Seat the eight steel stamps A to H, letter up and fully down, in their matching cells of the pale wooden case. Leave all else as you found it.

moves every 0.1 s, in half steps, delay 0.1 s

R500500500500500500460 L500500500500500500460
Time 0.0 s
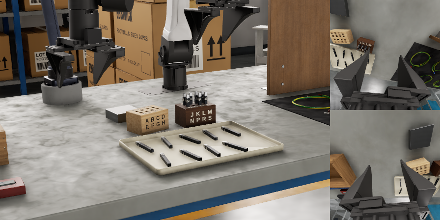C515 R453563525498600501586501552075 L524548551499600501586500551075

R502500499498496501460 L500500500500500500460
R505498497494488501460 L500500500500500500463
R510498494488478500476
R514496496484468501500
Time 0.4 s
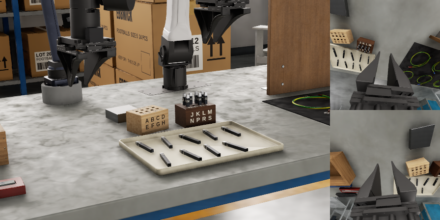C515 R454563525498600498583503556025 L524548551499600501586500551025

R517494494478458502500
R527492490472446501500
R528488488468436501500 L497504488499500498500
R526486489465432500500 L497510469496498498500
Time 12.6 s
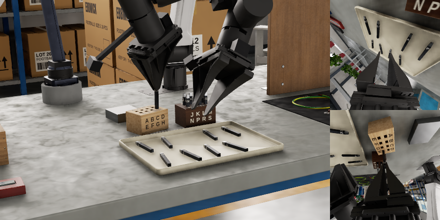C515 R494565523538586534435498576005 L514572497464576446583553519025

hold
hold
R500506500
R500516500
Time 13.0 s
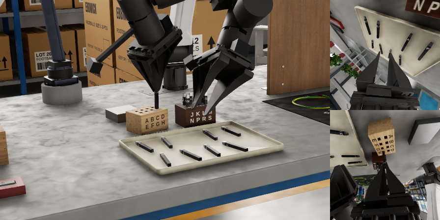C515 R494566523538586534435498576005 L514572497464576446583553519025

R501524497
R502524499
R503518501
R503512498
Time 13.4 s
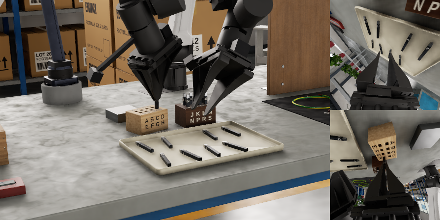C515 R494571523538586534435498576005 L513572497464576446583553519025

R502506496
R502502499500500500510
R502502499500500500508
hold
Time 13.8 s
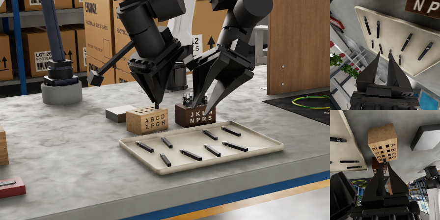C515 R494572523538586534435499576013 L514572497464576446583553519025

hold
R501500497
R501486497
R501470497
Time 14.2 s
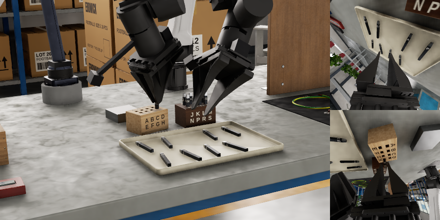C515 R494571523538586534435499576013 L514572497464576446583553519025

R498452497492498495500
R494444494483494492500
R484452489471490487500
R478466488462486484512 L500504500502500499500
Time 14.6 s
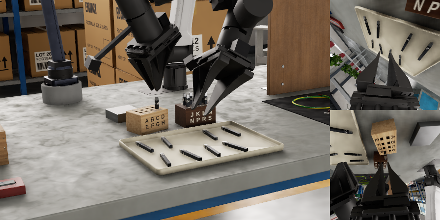C515 R494563522540587529433506574013 L514572497464576446583553519025

R471476487455484481500 L493506497506500494500
R470480486452484480500 L489510490510498486500
R467480485450482479500 L474518481516500473500
R468478482449482478500 L462524477522500463500
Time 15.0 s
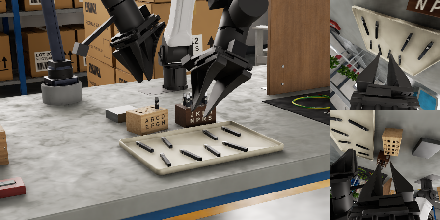C515 R488559520549587507429535561025 L512573496469580449586547522025

R468478482449482478500 L456528478524500459500
R468480482448482480500 L457530480524500459500
R469480484448482480500 L462528481525500464500
R471480483450482479500 L465526482522500467500
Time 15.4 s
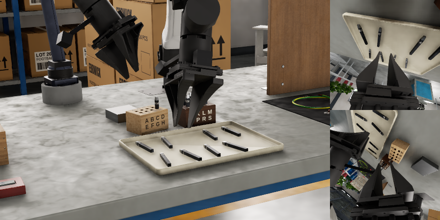C515 R482555516561578485429562535025 L504578491493592462595518526025

R472480485452484480500 L471528487516500476500
R473482486456486482500 L480532494510500482500
R480484491468490487500 L487532498508500490500
R487488494479492492500 L494530499
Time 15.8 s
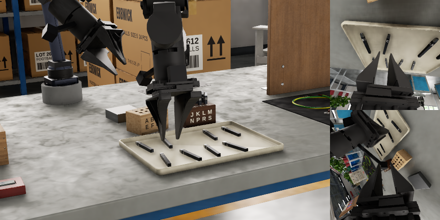C515 R477552513572563470436576506025 L499583489507595471596501527025

R493492497490496495500 L497520499
L501510502500500500475
L498510501
hold
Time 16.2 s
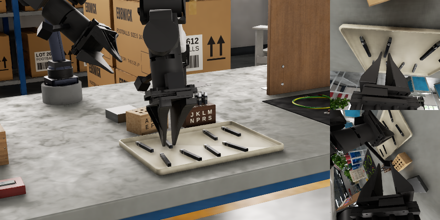C515 R476551513574559468438578500025 L499585489507595471596501527006

hold
L501508502
L499492503
L498470504503498505500
L498446508503488517500
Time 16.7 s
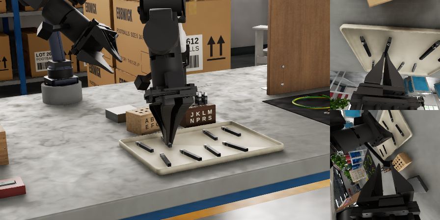C515 R476551513574559468438578500025 L499583489507596472596501527005

R501498502 L490430518503480531500
R510498505 L489436532506472541500
R524498509 L489442540511468548500
R541500512 L488442541512468549500
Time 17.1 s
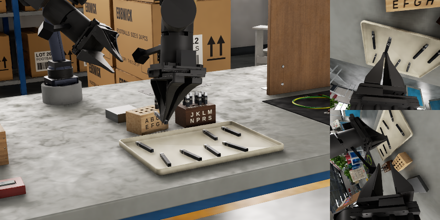C515 R477551513574559468438578500025 L497573494490597476589519541005

R550500516 L485438537510468550500
R544498515 L488440533508470547500
R531498512 L489446528506472543500
R518498506 L492458521504478533500
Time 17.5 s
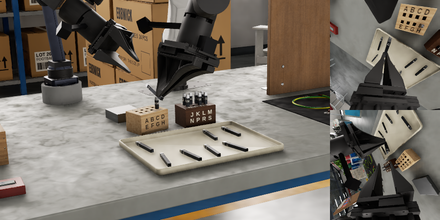C515 R485552516574559468438578499025 L495563500464591478568542560005

L495470515504486521500
L497482507502492511500
hold
hold
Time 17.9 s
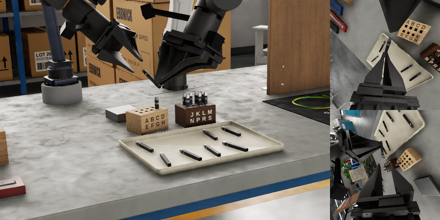C515 R486552516574559468438578499025 L494559503455586477557548567005

hold
R510498489499500498500
R520500478497498499500
R524506474
R521508473
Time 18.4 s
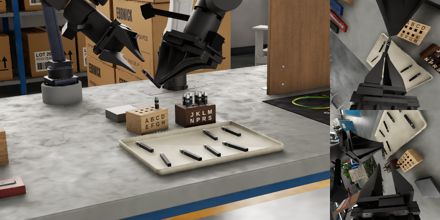C515 R487552514574559468437578498025 L494559503455586477557548567005

R517506478
R514504484
hold
hold
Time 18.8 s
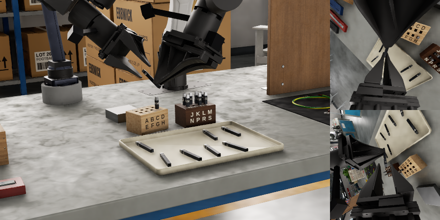C515 R490554510574559468437578498025 L494559503455586477557548567005

hold
R504498500499500498475
hold
hold
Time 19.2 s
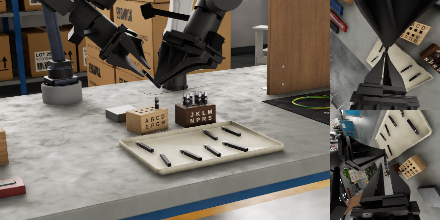C515 R490554510574559467437578498007 L494559503455586477557548567005

R505496497
L500492500498500501520
hold
hold
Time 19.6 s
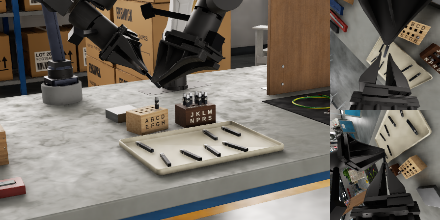C515 R490554510574559467437578498005 L494559503455586477557548567025

hold
L505492497
L514492492
L519492488501500502500
L519494488
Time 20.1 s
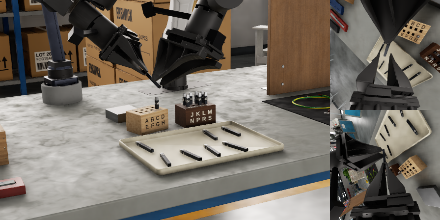C515 R490554510574559467437578498005 L495558502455586476557548567025

L513498494
L506502499
hold
hold
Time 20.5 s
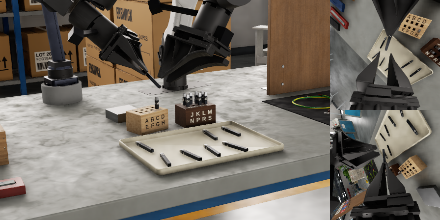C515 R490554510574559467437578498005 L498557501455586477557548567025

hold
R504498502506502501500 L506502491495500496500
R500500504515506505500 L514504482490500487500
R500500507527510509500 L531512467481498477500
R501500513537514515500 L543518455474498466500
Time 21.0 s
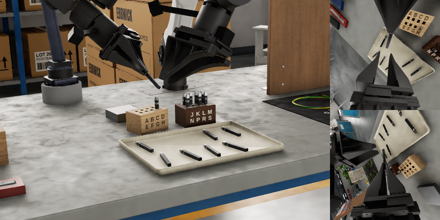C515 R490554510572562469436577503005 L499557499458587475558548566025

R502498518544516518500 L551522445468498459500
R501498521549518519500 L555522437464498454500
R498500523553520521500 L558524434463496452500
R497498521553520521500 L554526436464496454500
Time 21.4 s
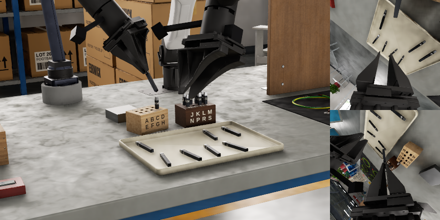C515 R490554514562576482430565530005 L508563489481588457569543558025

R497498521553520521500 L546540446471498461500
R499496522553520521500 L537550458478500469500
R501496521550518521500 L525544475486500481500
R500496519547518518500 L511536488
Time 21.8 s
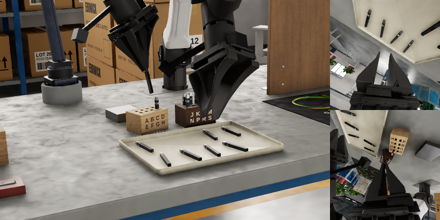C515 R489554518549587504428538558005 L518571478505580440578534552025

R499496517541516517500 L503524498
R498498515537514515500
R500504512531512512500
R500510507522508510500
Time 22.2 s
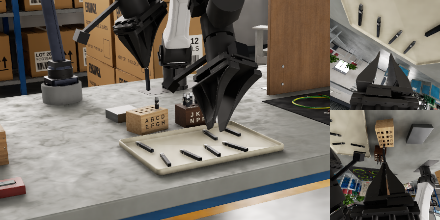C515 R489553522541588525432511573005 L519574476508577437579534551025

R502516503513504506500
R503518501507502503500
R502512499503502501500
R500508500
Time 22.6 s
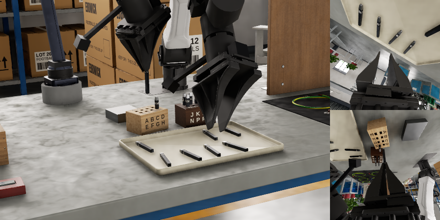C515 R489555523538586533435500576005 L519574476508577437579534551025

hold
hold
R500502500505500492500
R500502500509500488500
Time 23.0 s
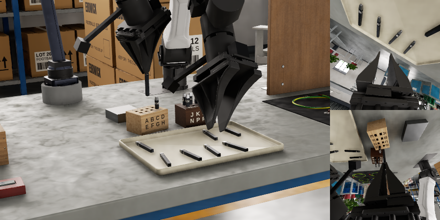C515 R489556523538586533435500576005 L519574476508577437579534551025

R498512501510500486500
R500518500509500488500
R500520500
R503512501
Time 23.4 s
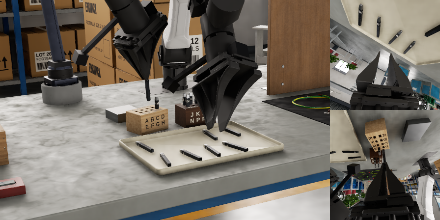C515 R489560523544582538435500576005 L519574476507577437579534551025

R503504501
hold
hold
hold
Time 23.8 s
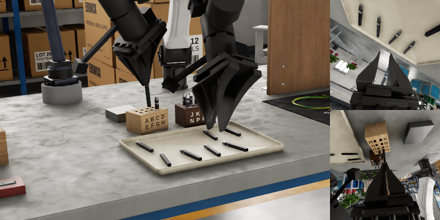C515 R489562523545581538435500576005 L519574476508577437579534551025

R501502502
R501510502
R502516499
R499522498
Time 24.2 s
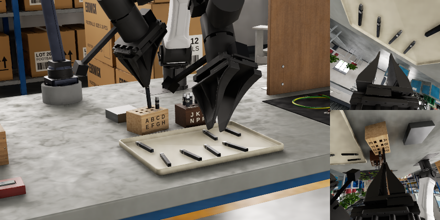C515 R489563523545581538435500576005 L519574476508577437579534551025

R494526499
R492528503498498504500
hold
R493528500
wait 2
R496506498499500506500
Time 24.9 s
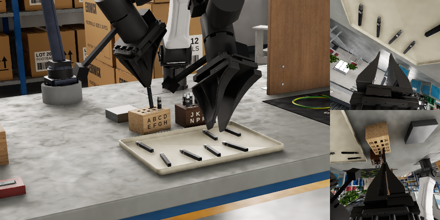C515 R490563523547579539435502576005 L519574476508577437579534551025

R498486497499500503500
R500482500498500504500
R501488502
hold
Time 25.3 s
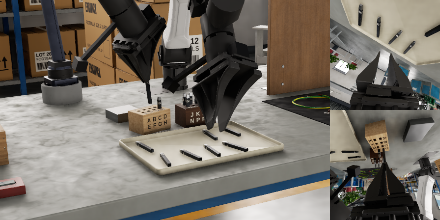C515 R489560524546580538435501576005 L519574476508577437579534551025

R501498497498500501500
R502500499
hold
hold
R503506501501500502500
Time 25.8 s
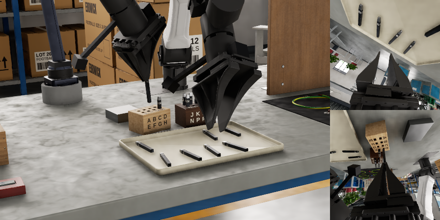C515 R489560523546581538435501576005 L519574476508577437579534551025

R503514501
R504514502501500502500
R502512503
hold
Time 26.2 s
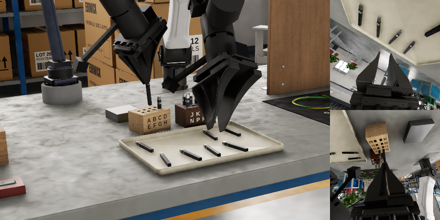C515 R489562523545581538435500576005 L519574476508577437579534551025

hold
hold
R501508502
R501512502502502499500
R501520502
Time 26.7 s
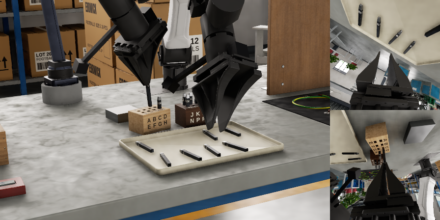C515 R489562523545581538435500576005 L519574476507577437579534551025

R500522504500500500500
R498524501
R494526501
R489526502
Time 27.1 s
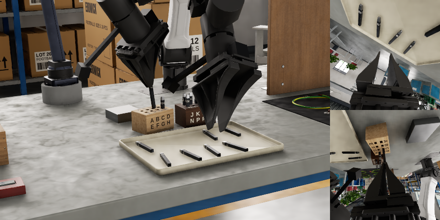C515 R491563523548579538436502576005 L519574476507577437579534551025

hold
hold
R492506503501502509500
R498488501500502507500
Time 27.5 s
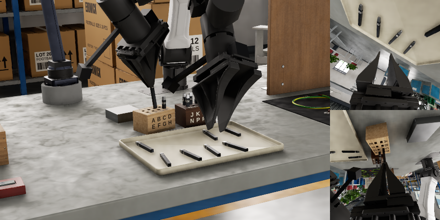C515 R492563523549579538436503576005 L519574476507577437579534551025

R502482499500502507500
R505484497499502506500
R503490498
hold
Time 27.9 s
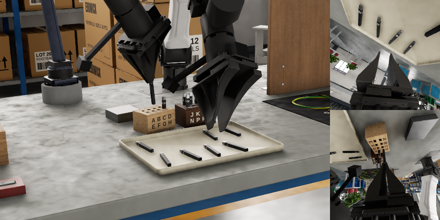C515 R491561523545581538437500577005 L519574476508577437579534551025

hold
R500500500499502498500
R499502498
R498502501499500498500
R499500503
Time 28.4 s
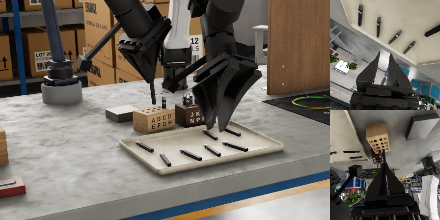C515 R491561523546581537437500578005 L519574476507577437579534551025

hold
hold
hold
R502500499
R502508499
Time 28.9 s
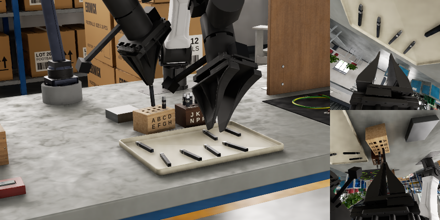C515 R491562523546581537437500578005 L519574476507577437579533551025

R501514502
R501514502
R500510500
R499506498
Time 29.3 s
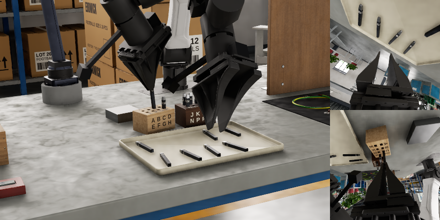C515 R491565523546581537437500578005 L519575476507577437579533551025

R497506499
hold
hold
R498516501
R501526502500500500500
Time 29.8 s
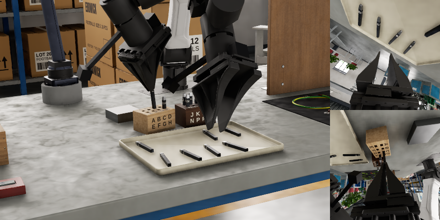C515 R492565523547580537437501578005 L519575476507577437579533551025

R500538500
R493550500
R486556500
R480558498
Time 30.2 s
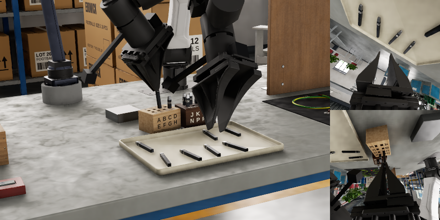C515 R494565523551577537437504578005 L519575476507577437579533551025

R476560499
R474560500499502517510
R474560500499502517508
hold
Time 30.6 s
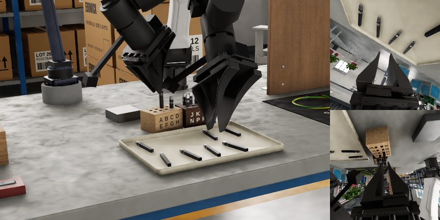C515 R494568523552577537437504578015 L519575476507578437579533551025

R491534496497500511500
R495524496
R495496496
R500464496496500500500
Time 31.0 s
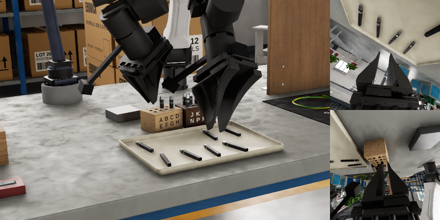C515 R492571524548579538437501578013 L519575476507578437579533551025

R500446496491498496500 L496508498504500495500
R493442497485496495500 L490508495508500490500
R487452498473492491500 L481510488512500481500
R485464498463488485512 L473514484516500473500
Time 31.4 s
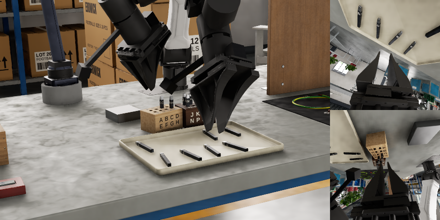C515 R491563523548581533436507576013 L518575476511579440580529552025

R481474495453484482500 L466516479518502468500
R480480494448484480500 L467516481519502470500
R480484494446484482500 L474514488516500476500
R478484495446484482500 L484510493511500484500
